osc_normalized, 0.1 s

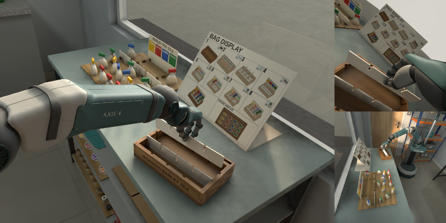R 439 -636 114, 11 -8 -99, 41 -90 12, 0, tips 15 39 124, 21 52 125, 4 55 125. Base. Camera -139 -359 642, 77 -28 -57, -31 -95 5

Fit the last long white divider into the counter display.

[-0.002, -0.003, -0.038, 0.004, -0.004, -0.006, 1.00, 0.000, 0.000, 0.000, 0.000, 0.000, 0.000, 0.000, 0.000, 0.000, 0.000, 0.000, 0.000]
